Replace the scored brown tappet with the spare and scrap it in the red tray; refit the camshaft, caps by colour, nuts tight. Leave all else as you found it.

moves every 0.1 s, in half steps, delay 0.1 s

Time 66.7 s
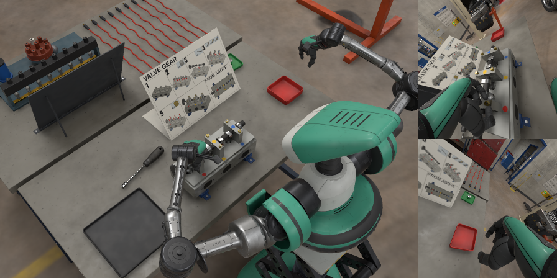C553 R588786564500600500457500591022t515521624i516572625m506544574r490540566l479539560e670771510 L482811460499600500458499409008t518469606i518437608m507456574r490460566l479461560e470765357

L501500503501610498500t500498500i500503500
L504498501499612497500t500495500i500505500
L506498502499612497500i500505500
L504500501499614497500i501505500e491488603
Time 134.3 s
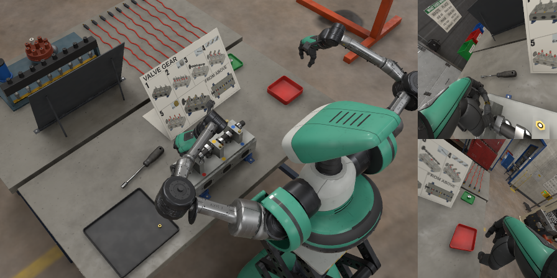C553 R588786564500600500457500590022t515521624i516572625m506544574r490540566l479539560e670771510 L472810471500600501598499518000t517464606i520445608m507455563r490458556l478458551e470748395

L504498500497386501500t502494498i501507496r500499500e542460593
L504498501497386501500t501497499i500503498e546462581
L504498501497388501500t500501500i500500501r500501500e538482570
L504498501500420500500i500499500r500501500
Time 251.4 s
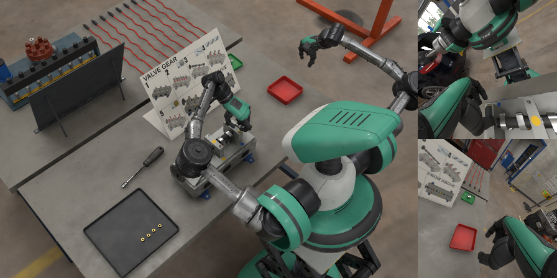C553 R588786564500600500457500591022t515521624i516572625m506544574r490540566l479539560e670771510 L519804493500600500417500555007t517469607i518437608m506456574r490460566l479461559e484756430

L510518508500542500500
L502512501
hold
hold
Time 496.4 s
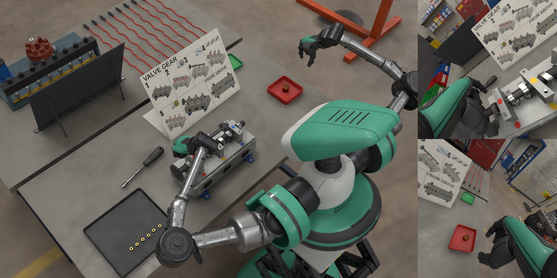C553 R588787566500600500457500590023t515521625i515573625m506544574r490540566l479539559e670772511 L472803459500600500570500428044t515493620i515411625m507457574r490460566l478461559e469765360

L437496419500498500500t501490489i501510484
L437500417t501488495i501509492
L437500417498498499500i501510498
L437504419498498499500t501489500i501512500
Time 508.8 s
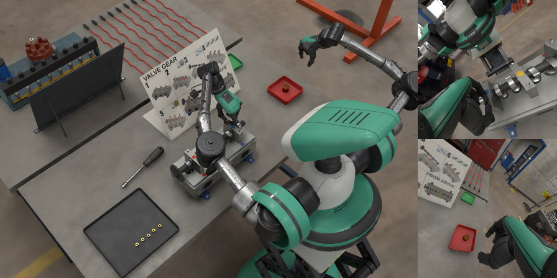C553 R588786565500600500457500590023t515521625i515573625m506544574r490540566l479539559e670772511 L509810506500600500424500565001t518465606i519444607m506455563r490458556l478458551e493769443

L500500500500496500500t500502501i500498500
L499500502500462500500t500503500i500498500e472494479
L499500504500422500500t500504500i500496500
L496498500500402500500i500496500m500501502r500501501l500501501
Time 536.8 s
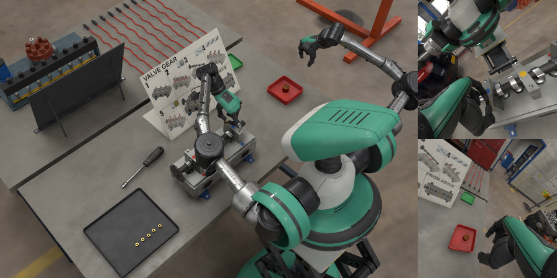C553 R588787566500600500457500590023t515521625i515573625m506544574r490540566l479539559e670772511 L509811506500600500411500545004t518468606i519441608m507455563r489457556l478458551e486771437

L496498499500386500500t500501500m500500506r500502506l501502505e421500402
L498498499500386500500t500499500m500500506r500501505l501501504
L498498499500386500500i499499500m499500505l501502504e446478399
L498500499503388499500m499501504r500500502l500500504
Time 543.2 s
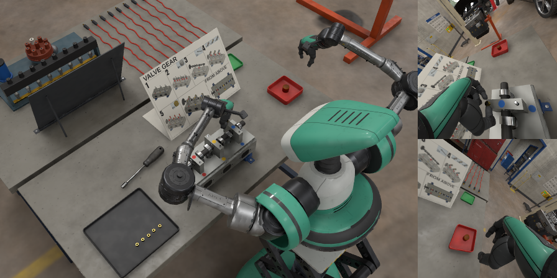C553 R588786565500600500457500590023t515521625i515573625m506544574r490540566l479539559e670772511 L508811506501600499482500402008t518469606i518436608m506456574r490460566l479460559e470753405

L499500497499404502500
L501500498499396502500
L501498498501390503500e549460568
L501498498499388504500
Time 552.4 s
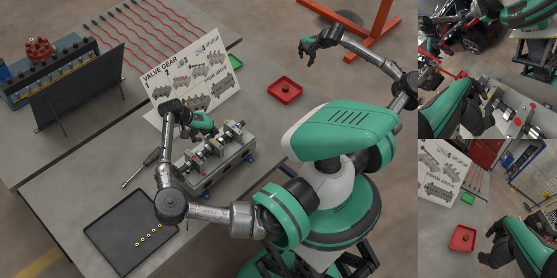C553 R588786566500600500457500590023t515521625i515573625m506544574r490540566l479539559e670772511 L483802474500600500410500457007t517469606i518437608m507456574r490460566l478461560e464768385

L436500414500428500500e516510365
L436498414500430500500
L438500415500430500500
L437500417498430499500
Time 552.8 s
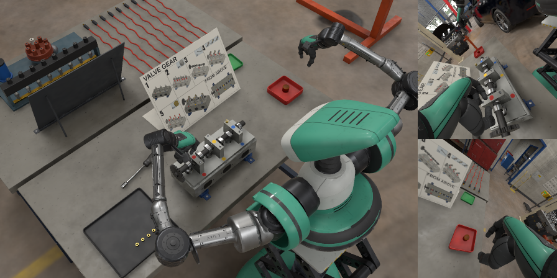C553 R588786565500600500457500590023t515521625i515573625m506544574r490540566l479539559e670772511 L469802455499600501445500417007t517469606i518437608m507456574r490460566l478461560e469771357

L435498416498428499500
L435500416500428500500
L438504415500430500500
L440512416500430500500e555522433
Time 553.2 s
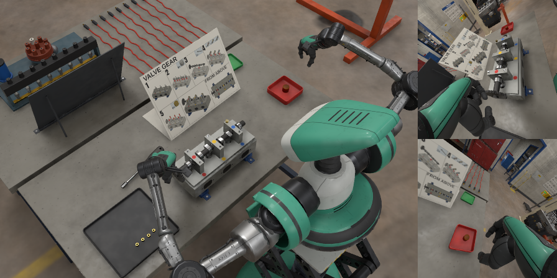C553 R588786565500600500457500590023t515521625i515573625m506544574r490540566l479539559e670772511 L455802437500600501495501400007t517469606i518437608m507456574r490460566l478461560e481775337

L441524418497428501500e556524442
L441536423497428501500e555520450
L446548427500430500500
L451560431500430500500
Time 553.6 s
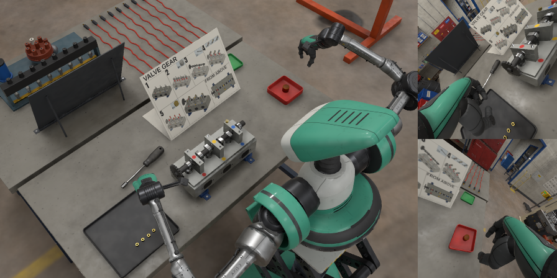C553 R588786565500600500457500590023t515521625i515573625m506544574r490540566l479539559e670772511 L442809420500600501547501412007t517469606i518437608m507456574r490460566l478461560e493779326

L454568436498442499500
L454574440497466501500
L457574443499486502500e525506486
L460572447e519506490
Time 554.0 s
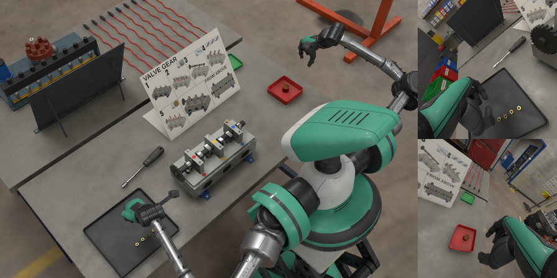C553 R588786565500600500457500590023t515521625i515573625m506544574r490540566l479539559e670772511 L432825407500600500570500429007t517469606i518437608m507456574r490460566l478461560e500779321

L466566453e510506495
L474562462
L482554474
L490548486
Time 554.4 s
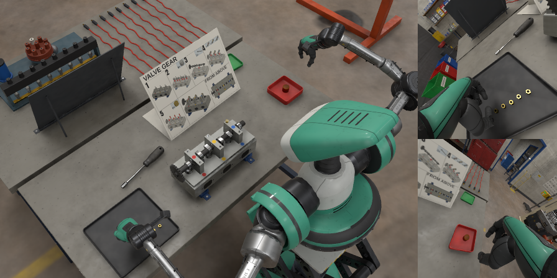C553 R588786565500600500457500590023t515521625i515573625m506544574r490540566l479539559e669772511 L427837399500600500570500429007t517469606i518437608m507456574r490460566l478461560e501780321

L496534494
L498518499
L500508500
hold
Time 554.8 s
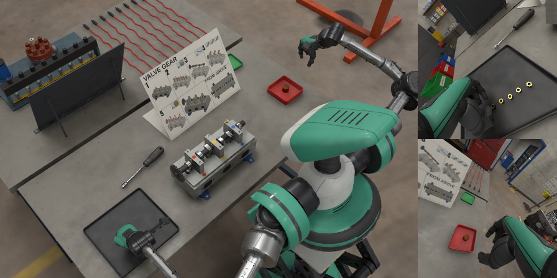C553 R588786565500600500457500590023t515521625i515573625m506544574r490540566l479539559e669772511 L426843398500600500570500429007t517469606i518437608m507456574r490460566l478461560e501780321

hold
hold
L504512500
L507526498
L507528498
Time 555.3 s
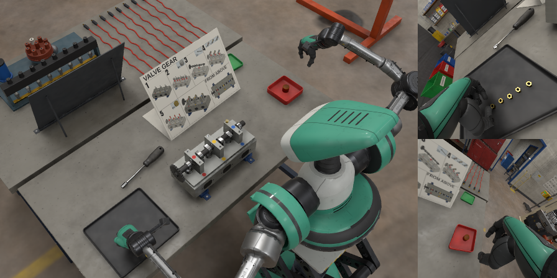C553 R588786565500600500457500590023t515521625i515573625m506544574r490540566l479539559e669772511 L426844398500600500570500429007t517469606i518437608m507456574r490460566l478461560e501780321

L503520499
hold
L500502500
hold
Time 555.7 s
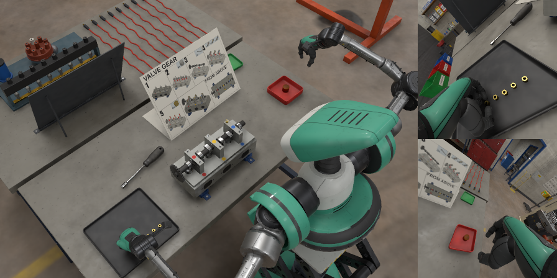C553 R588786565500600500457500590023t515521625i515573625m506544574r490540566l479539559e669772511 L427849398500600500570500429007t517469606i518437608m507456574r490460566l478461560e500779321

Lt500495500i500505500
hold
Li500505500
Li500505500
Lt500503499i500501499
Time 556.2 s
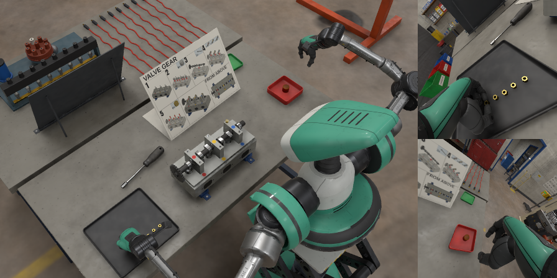C553 R588786565500600500457500590023t515521625i515573625m506544574r490540566l479539559e669772511 L427849398500600500570500429001t517465606i518442608m507456574r490460566l478461560e500779321

Lt501500499i501502498m500500498r500500498l501500498
Lt501498498i501502498m500500497r500500497
Lt501496499m500500497r500500497l501500497
Lt500497499i500503499m500500497r500500497
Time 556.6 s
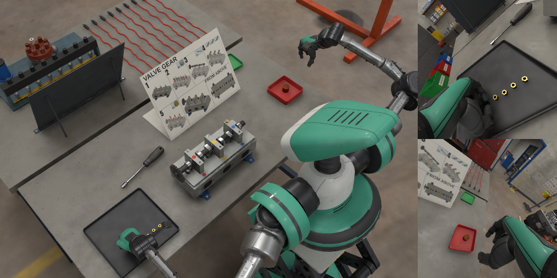C553 R588786565500600500457500590023t515521625i515573625m506544574r490540566l479539559e669772511 L427849398500600500570500429001t518466606i519443607m507456572r490460564l479461558e500779321

Lm500500497r500500497l500500498
Lm500500497r500500497l500500498
L500496500t500496498i501505498m500500497r500500497l500500498
L500492500t500495498m500500497r500499497l501499498
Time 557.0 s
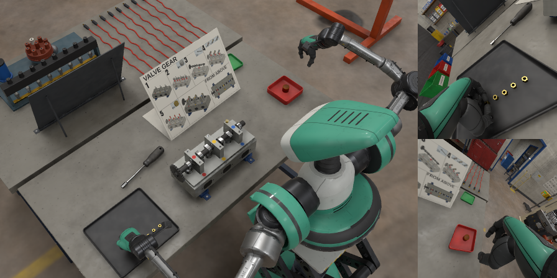C553 R588786565500600500457500590023t515521625i515573625m506544574r490540566l479539559e669772511 L427849398500600500570500429000t518465605i519443607m507456568r490460560l479460555e500779321

L500488500i501506498m500500497l500499498
L500484500t501494498i501506497m500500497r500499498l500499498e503506499
L502474501r500499498l500499498e505504498
L503458499i501506497m500499498e508502496
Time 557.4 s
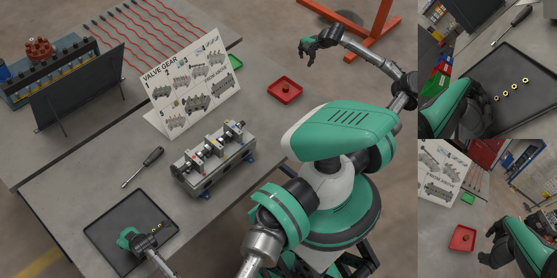C553 R588786565500600500457500590023t515521625i515573625m506544574r490540566l479539559e670772511 L427846398500600500570500429000t517465606i519444608m507456564r490459558l479459552e501780321

L508442507r500499499l500499499e508502496
L518426522e505498498
L532420535
L543418544499500497500r499499499
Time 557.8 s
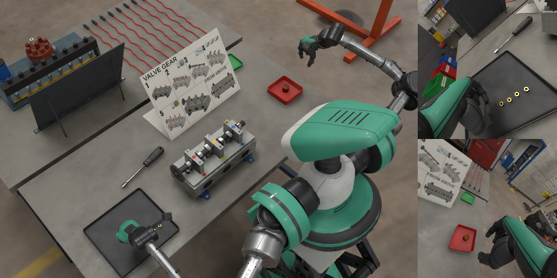C553 R588786565500600500457500590023t515521625i515573625m506544574r490540566l479539559e670772511 L430833401499600500570501429000t518465606i519444608m507455563r490458556l478458551e503780320

L549420551499494497500e486502508
L552424556498486499500e475502514
L555426559500478500500e466496522
L556430562500470500500e453490529
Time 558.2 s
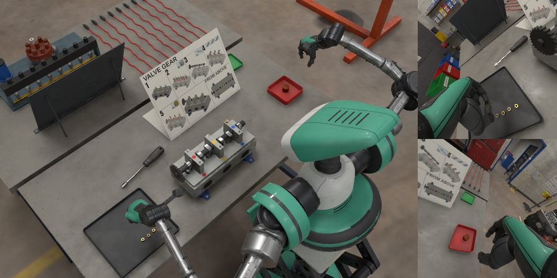C553 R588786565500600500457500590023t515521625i515573625m506544574r490540566l479539559e670772511 L440815412500600500575500434000t518465606i519444608m507455563r490457556l478458551e498779322

L562444564498466499500
L566450569500466500500
L571466573501466498500
L571480578498466499500
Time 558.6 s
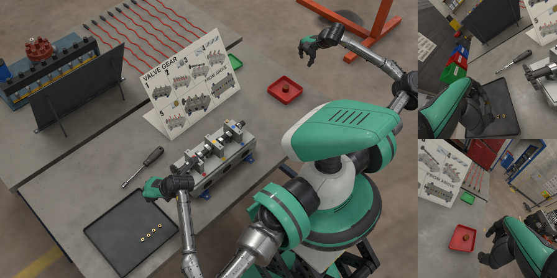C553 R588786565500600500457500590023t515521625i515573625m506544574r490540566l479539559e670772511 L454804426499600500589501455000t518465606i519444608m507455563r490457556l478458551e484775334

L573490579498466499500
L575496579498466499500
L577500580498466499500
L577500580500466500500e452468657
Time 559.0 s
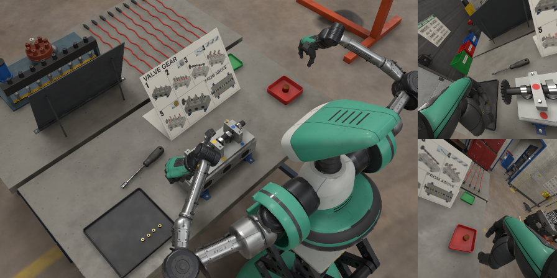C553 R588786565500600500457500590023t515521625i515573625m506544574r490540566l479539559e670772511 L470802442500600500598500479000t518465606i519444608m507455563r490457556l478458551e467771362

L577500580501468498500e476442649
Re499502502 L575498579500468500500e502418642
L574498577500466500500e523412637
L576498577500466500500e542418633
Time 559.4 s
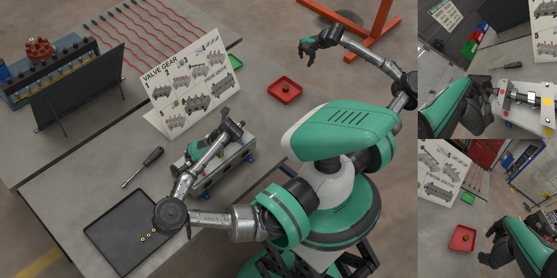C553 R587786565500600500457500590023t515521625i515573625m506544574r490540566l479539559e670772511 L485802457500600500600500500000t518465606i519444608m507455563r490457556l478458551e465760386

L575500579500466500500e559424627
L575500579500466500500e574428615
L574500577501466498500e587434603
L573500574503466499500e596442591
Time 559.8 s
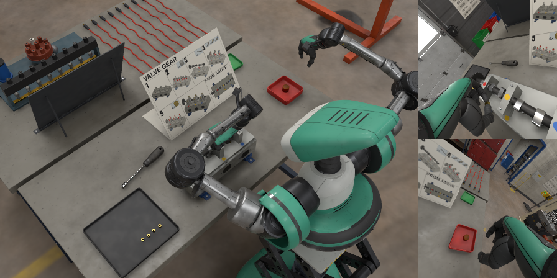C553 R588787565500600500457500590023t515521625i515573625m506544574r490540566l479539559e670772511 L503802476500600499596501529000t518465606i519444608m507455563r490457556l478458551e483740418

L565500567502466501500e596456579
L557504560502468501500e593472567
L545512547501468498500e572492553
L529522530501468498500e540516543
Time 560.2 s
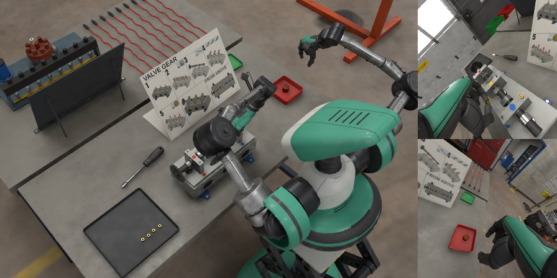C553 R588787565500600500457500590023t515521625i515573625m506544574r490540566l479539559e670772511 L517803490499600499585501552000t518465606i519444608m507455563r490457556l478458551e502734433

L513522516502474501500e510526529
L503516503
L501508498501498498500
hold
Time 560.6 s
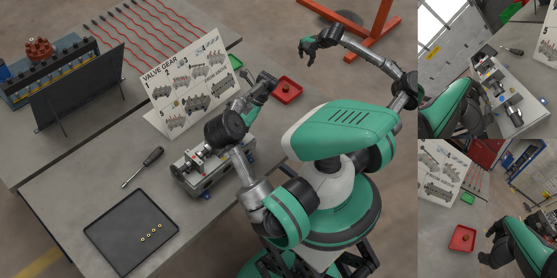C553 R588786566500600500457500590023t515521625i515573625m506544574r490540566l479539559e670772511 L520807493499600500577501564000t518465606i519444608m507455563r490457556l478458551e504737437

hold
hold
L500506500i502507496
L500512500t501493497i502508496
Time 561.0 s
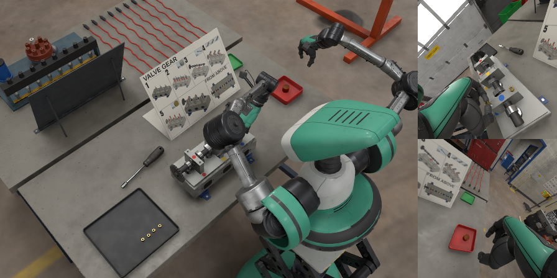C553 R588786565500600500457500590023t515521625i515573625m506544574r490540566l479539559e670772511 L520808493500600500577500564000t518465606i519444608m507455563r490457556l478458551e503738438

L501514498i501508495
L501510498500508500500
L498508499500542500500
L497502501500580500500t501492496
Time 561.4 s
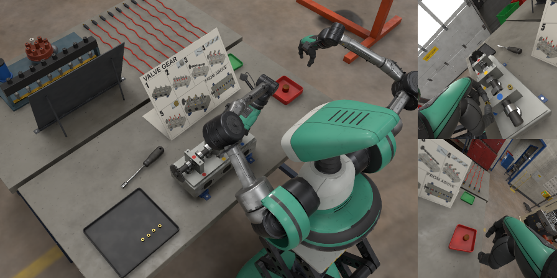C553 R588786565500600500457500590023t515521625i515573625m506544574r490540566l479539559e670772511 L520810493500600500584500554000t518465606i519444608m507455563r490457556l478458551e502738437

L497502501500600500500e470474455
L497502503501604498500
L497502503501604498500e452484439
L496502505501604498500
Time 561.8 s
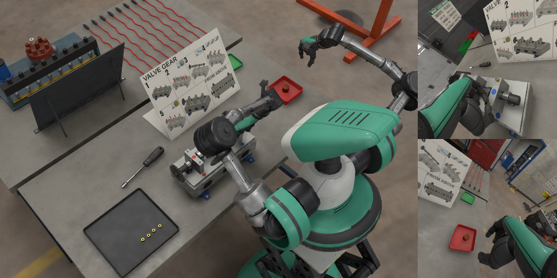C553 R588786565500600500457500590023t515521625i515573625m506544574r490540566l479539559e670772511 L519810493500600500600500491000t518465606i519444608m507455563r490457556l478458551e496734429

L499500504500604500500
L499500504500604500500e438520426
L499500504501602498500
L500500504501602498500e444536426
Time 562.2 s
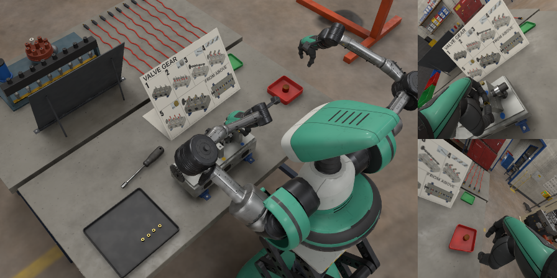C553 R588786565500600500457500590023t515521625i515573625m506544574r490540566l479539559e670772511 L519810494500600500558500418001t518465606i519444608m507455563r490457556l478458551e480737410

L500500504501600498500
L501500503501598498500
L501500503501594498500
L501500503501590498500
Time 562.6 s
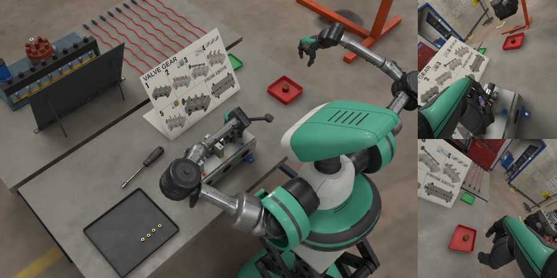C553 R587786565500600500457500590023t515521625i515573625m506544574r490540566l479539559e670772511 L519810494500600499489499401001t518465606i519444608m507455563r490457556l478458551e471747399

L501500503500588500500
L501500503502588501500
L502500501501592498500
L502500501499598497500
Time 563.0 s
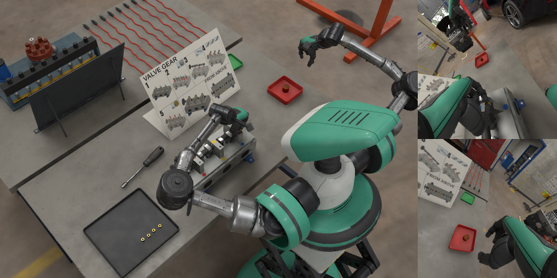C553 R588786565500600500457500590023t515521625i515573625m506544574r490540566l479539559e670772511 L519810494500600500430500428001t518465606i519444608m507455563r490457556l478458551e467760402

L502500501498602499500e513542569
L503500499500604500500
L503500499500604500500e533520583
L503502499498604499500
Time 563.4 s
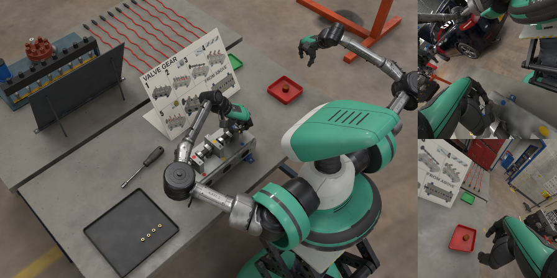C553 R588786565500600500457500590023t515521625i515573625m506544574r490540566l479539559e670772511 L520810494500600501400500496000t519465606i519444608m507455563r490457556l478458551e471768417

L503502497497606501500e552506588
L501502496497606501500
L501500496497592501500e553498569
L501500498497554501500
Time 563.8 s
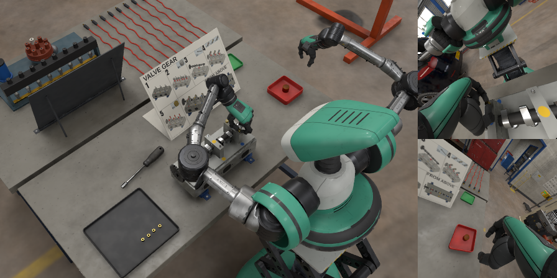C553 R588787566500600500457500590023t515521625i515573625m506544574r490540566l479539559e670772511 L520810494501600501423501564000t519465606i519444608m507455563r490457556l478458551e482769433

hold
L499500497499504504500
hold
Lt499495498i501506498
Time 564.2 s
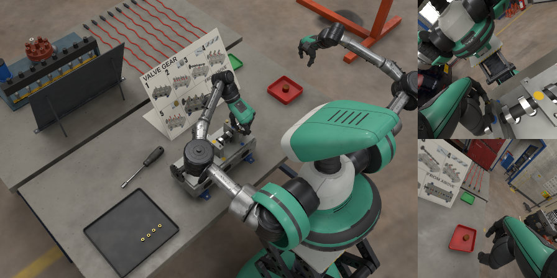C553 R588786565500600500457500590023t515521625i515573625m506544574r490540566l479539559e670772511 L520810494500600500429500570000t518465606i519444608m507455563r490457556l478458551e484768435

L498500499499502502500t500499499i500501499
Lt500501500i500499500
L500500500500502500500t501502500i500498500
L500500500500488500500t501503501i500498500
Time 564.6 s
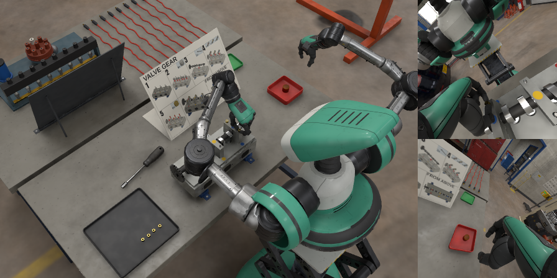C553 R588786565500600500457500590023t515521625i515573625m506544574r490540566l479539559e670772511 L520810494500600500429500571002t518466606i518442608m507455563r490457556l478458551e484768435

L499500502500450500500t500503502i499498500e472500466
L499498502500414500500t500503500i500497500
L497498501500398500500t499501499i499496500m500501505r500500503l501502503e446496427
L498498499501396498500m500501506r500501503l500501503
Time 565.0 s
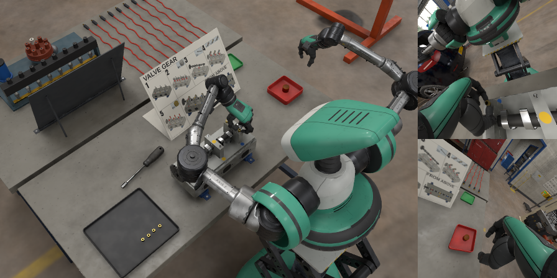C553 R588787565500600500457500590023t515521625i515573625m506544574r490540566l479539559e670772511 L520810494499600499403499525007t519469606i518439608m507455564r490458556l478459552e476768425

L497498501503396499500t499500500i500498500m500500506r500502507l501502505e454488412
L497498501502396501500m499500506r500500504l500501503
L498498499500394500500m499500505r500500503e474466416
L499496497503396499500m500501504r500500502l500500502
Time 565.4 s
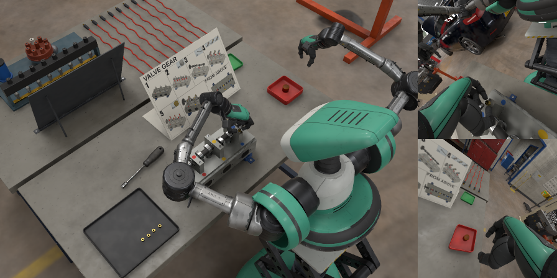C553 R588786565500600500457500590023t515521625i515573625m506544574r490540566l479539559e670772511 L519810495499600499413498451008t518469606i518437608m506456572r490459562l478460556e468764408

L499496497503402499500m500500502r500500502e499440440
L499498497502408501500m500500501r500500502
L498498499502410501500r500500502l501500501e520426475
L501500498502412501500
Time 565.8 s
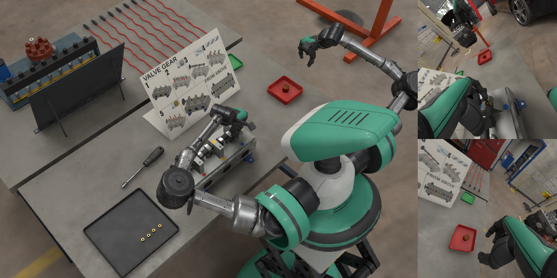C553 R588786565500600500457500590023t515521625i515573625m506544574r490540566l479539559e670772511 L518810494500600499465499406008t518469606i518437608m506456574r490459565l478460558e469750399

L501500496500412500500r500501501l500500501
L499498497499410502500r500501501e538440529
L499498497499404502500
L501498498499400502500
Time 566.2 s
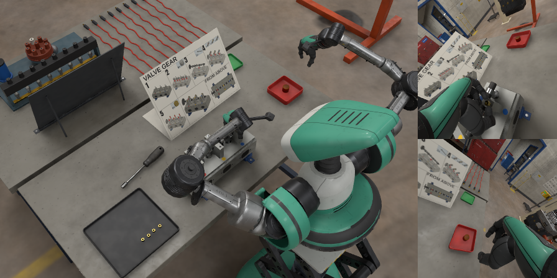C553 R588786565500600500457500590023t515521625i515573625m506544574r490540566l479539559e670772511 L519810494501600499531499405008t518469606i518437608m506456574r490460566l478460559e477738403

L503500499499396504500e563456577
L503500499499396504500
L503498499499396504500e572476580
L503500497499396502500
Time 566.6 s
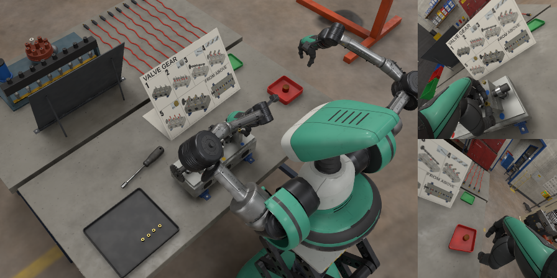C553 R588787565500600500457500590023t515521625i515573625m506544574r490540566l479539559e670772511 L519810493501600500588499453008t518469606i518437608m506456574r490460566l478460559e490731419

L503500497499396502500t500496500i500505500
L505500498497396501500t500495500e556512568
L505500498497396501500i501505500
L505498498497396501500t500502500i501505500
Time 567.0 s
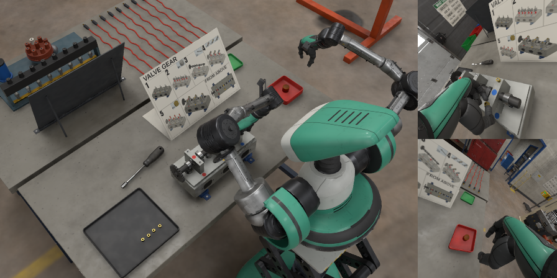C553 R588786565500600500457500590023t515521625i515573625m506544574r490540566l479539559e670772511 L519810493500600501598500518003t518466607i518441608m506456574r490460566l478460559e499732430

L504500500498412499500i501505500e510544542
L502500501498450499500i500505500
L503502499t500498499i500503498
Lt501494497i501504496m500500497r500500497l501500498
